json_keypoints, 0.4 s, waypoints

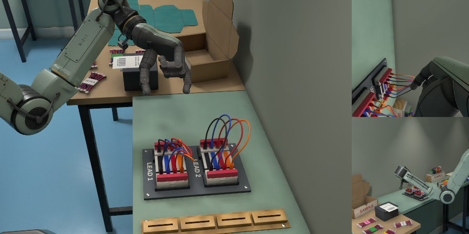R 560 153 166, -1 -86 -52, 100 -2 0, 51, tips 19 8 149, 20 104 150, 8 52 89, -13 49 80. Base. Camera 516 -525 633, 8 77 -64, 100 -9 1
{"arm": {"points": [561.5, 255.9, 227.3, 524.5, 153.6, 165.5, 595.3, 152.5, 165.5], "thumb": [19.1, 8.1, 149.2], "index": [19.7, 103.9, 150.0], "middle": [8.2, 52.1, 89.4], "ring": [-13.4, 48.6, 79.7]}, "base": [0.0, 0.0, 0.000]}

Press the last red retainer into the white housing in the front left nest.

{"arm": {"points": [561.8, 261.2, 237.9, 524.5, 158.9, 176.3, 595.3, 157.6, 176.3], "thumb": [19.8, 8.0, 149.0], "index": [19.5, 103.9, 150.7], "middle": [8.2, 52.1, 89.5], "ring": [-13.4, 48.6, 79.8]}, "base": [-0.2, 0.0, 0.000]}
